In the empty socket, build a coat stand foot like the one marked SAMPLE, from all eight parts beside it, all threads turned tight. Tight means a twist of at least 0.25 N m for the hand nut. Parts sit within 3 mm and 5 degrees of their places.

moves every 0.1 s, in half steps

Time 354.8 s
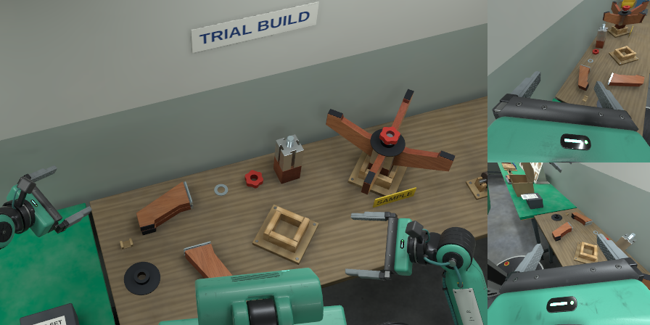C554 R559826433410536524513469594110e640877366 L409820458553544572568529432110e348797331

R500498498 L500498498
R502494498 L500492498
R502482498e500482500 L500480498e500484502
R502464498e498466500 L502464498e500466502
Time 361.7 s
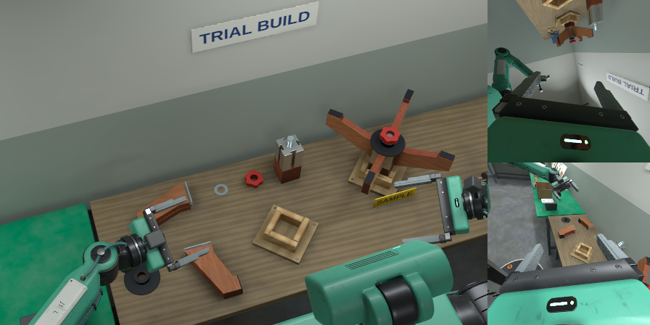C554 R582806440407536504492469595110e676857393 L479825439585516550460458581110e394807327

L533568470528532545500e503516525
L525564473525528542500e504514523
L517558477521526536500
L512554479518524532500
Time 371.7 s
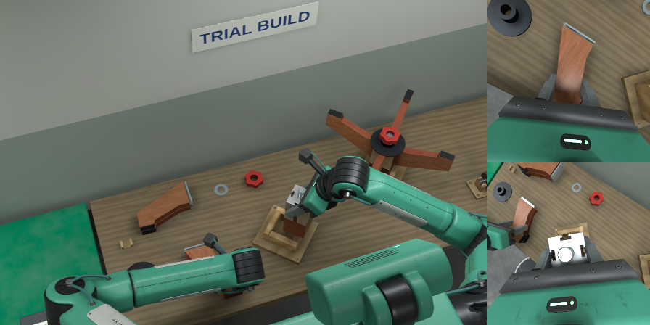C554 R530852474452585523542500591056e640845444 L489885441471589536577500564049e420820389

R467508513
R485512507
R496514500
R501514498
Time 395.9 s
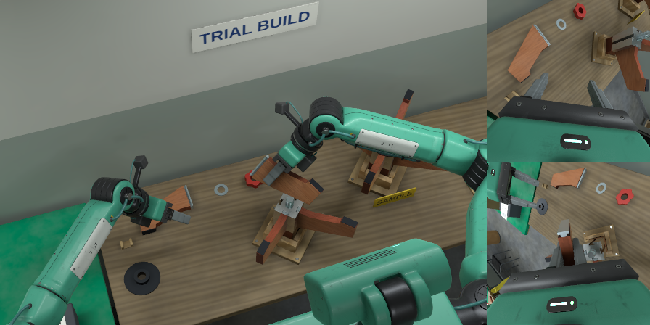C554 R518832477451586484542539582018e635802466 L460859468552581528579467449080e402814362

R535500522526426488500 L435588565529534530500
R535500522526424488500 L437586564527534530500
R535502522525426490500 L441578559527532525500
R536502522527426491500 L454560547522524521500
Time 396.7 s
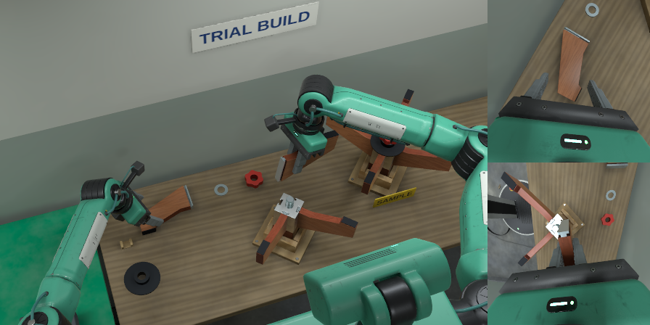C554 R532835487487598485443505582018e628795469 L444881484541585534564500423080e410822373

R528516515525426490500e492480503 L503496499
R522524509523434490500e495486502
R516532502521444491500 Le502494507
R511538500515460495500
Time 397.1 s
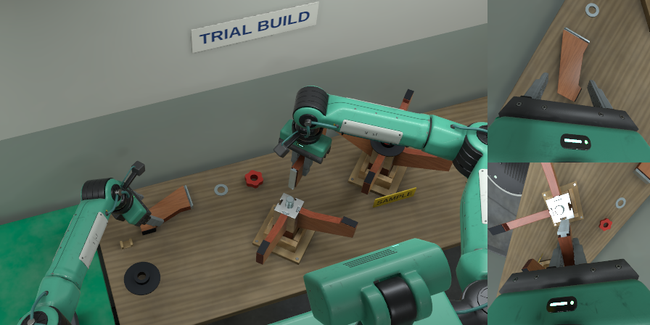C554 R536841489499600498412500548018e628793469 L444881484541585534564500423080e410821373

R507538498507478498500
R503524497503492499500
hold
R501498498502500501500
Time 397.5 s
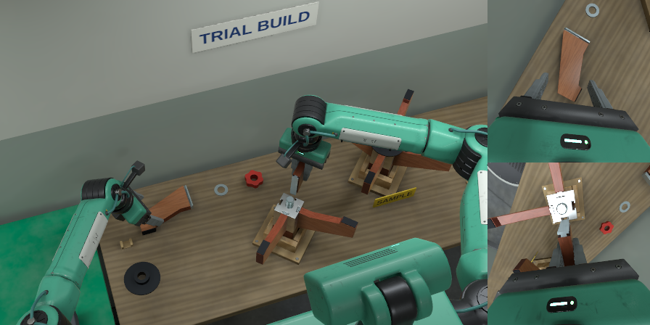C554 R536845490500600500409500543018e628795469 L444881484541585534564500423080e410821373

hold
hold
R503506497 L511514506500498500492
R505516498503502499500 L519532512
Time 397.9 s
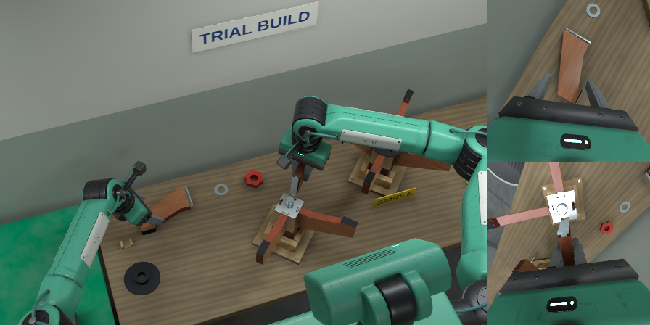C554 R536847489499600500410499543018e628795469 L446883485541585534564500423072e410821374

R505518498 L523540513501498498500
R503512499 L517532511501496498490
R501510498 L511518504
R501510496 L504504500502500501460
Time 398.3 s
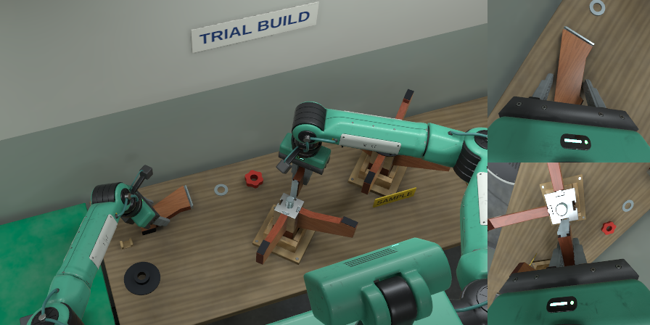C554 R537850489500600501410499543018e628797469 L449889487541584535566500425052e414825376

R501518496 L501498498502500501460
R501526498 L501496498500500500490
R501538498 L501498498500500500490
R501546498 L501496498500500500490
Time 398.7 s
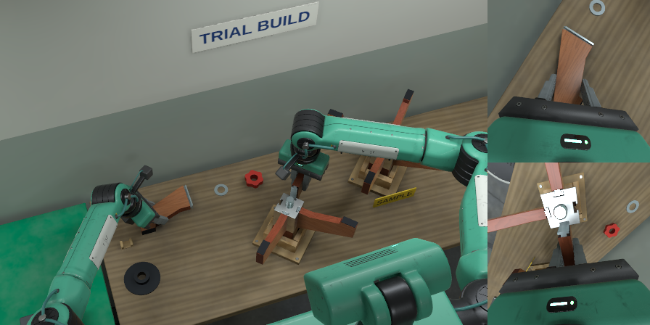C554 R537857489500600501410500543018e628799468 L448889487541584535566500424049e414825376

R501550498
R501544498
R501534498
R501524498
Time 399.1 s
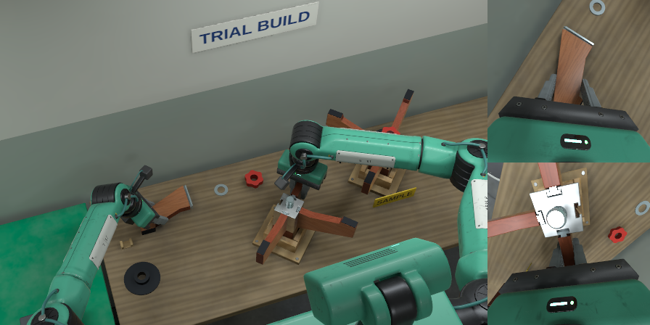C554 R537867489500600501410500543018e628804468 L448889487541584535566500425049e414825376

R501510498
hold
hold
L503498499
R501498498
R499498497
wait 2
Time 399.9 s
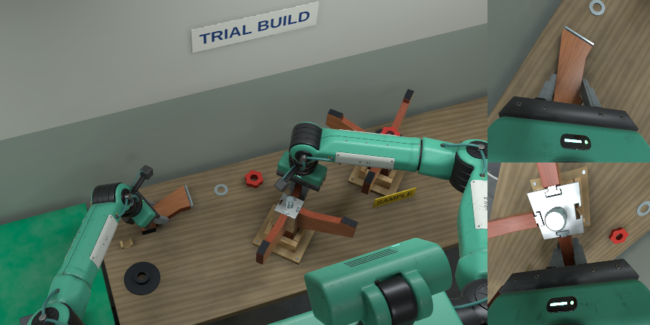C554 R537867489500600501410500543018e628805467 L449889487541584535566500425049e414825376

R499498497500500500524
hold
hold
hold
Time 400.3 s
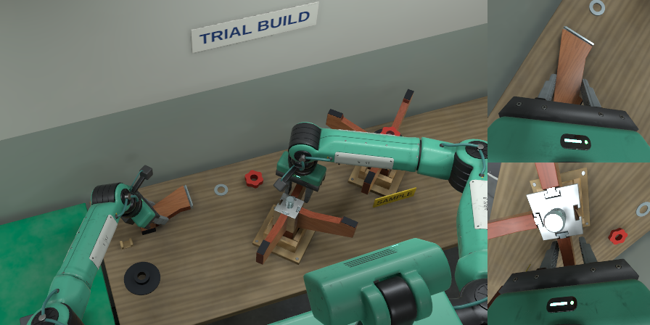C554 R536867489500600501410500543042e627805467 L449889487541584535566499425049e414825376

R503484499
R503460499
R501434498503496497500
R501416496507484494500
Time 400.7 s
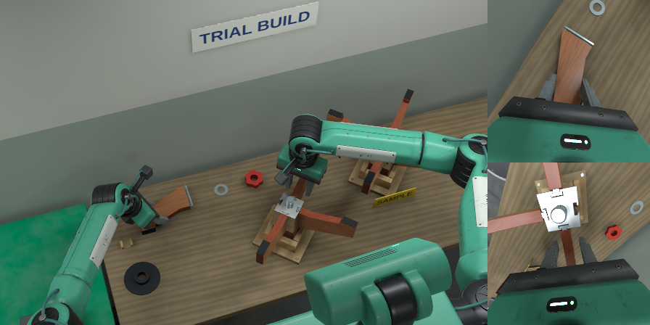C554 R536858489502600503409500540042e627801468 L449889487541584535566500425049e414825376

R500420494513468488500 L501484496
R498440493523448479500 L503460497
R495456492530436473508 L511438489498498499500
R495460492532432472500 L522426476493498497500
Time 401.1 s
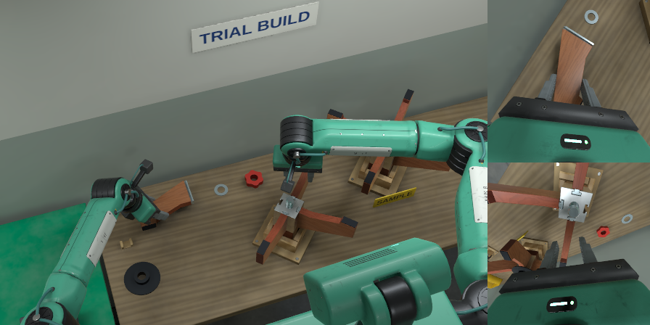C554 R535846488513597523401512504042e623791470 L450881485541585534566498425049e412822375

R492462486530430471500 L542420458488496493500
R489464479530430471500 L560416444482494491500
R482466469530430471500 L570418433478492490500
R476466463530430473500 L574416430478492490500
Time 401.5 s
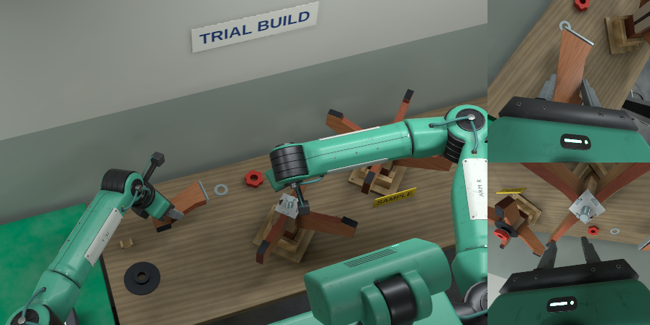C554 R532838483513585551416537460050e617781471 L462864473545586525569485430049e407815372

R469470452530432473500 L574418430478494490500
R466472444532432472500 L574416430476494489500
R459474433532430472500 L574416430476492489500
R454474425530430471500 L576416428476492489500
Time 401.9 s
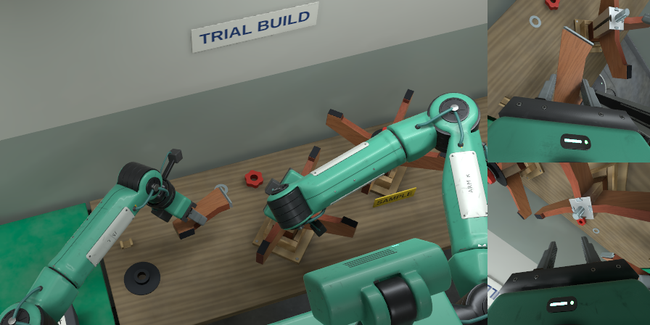C554 R523832471497569573455564438050e607771470 L477846458550586514572469438049e404810370

R451476420530432473500 L573418431476494489500
R448478416530432473500 L570420434478494490500e501474515
R450480417530432473500 L559432445482494491500e499474513
R452480418527434474500 L545452459488496493500
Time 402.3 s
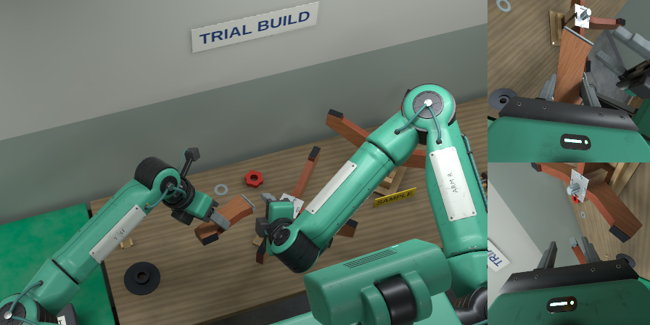C554 R512828453471555579502582444050e592761467 L490831446554584504572456446049e404804372

R460482431523446479500 L528470476491498495500
R471488453516460485500 L512486490
R485492473510476491500
R496496488504490495500
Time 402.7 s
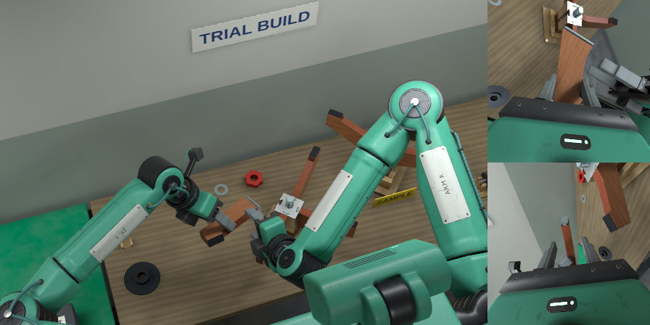C554 R506826444457550575524587456050e584753463 L492829444556583502571453448049e404803373

hold
hold
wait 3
R504498500
hold
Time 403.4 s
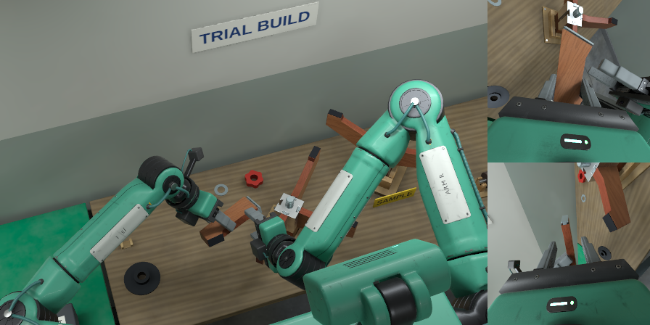C554 R506826444457550575525586456050e584753463 L492829444556583502571453448049e404803373

hold
hold
R492508516502500501492
R479520533
R474526541
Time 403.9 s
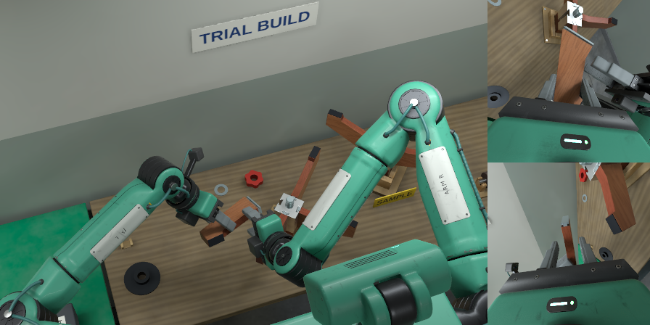C554 R504828448457549576525587457042e584754463 L492829444556583502571453448049e404803373

R473526543e502526507
R477524538501500503500
R482520532502500501490
R489510517
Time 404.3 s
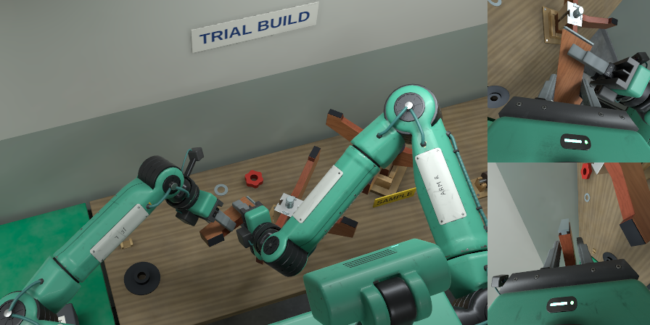C554 R498833456457549576524587458032e584758464 L492829444556583502571453448049e404803373

R499502504500500500468 L503496497
R503498499
hold
hold
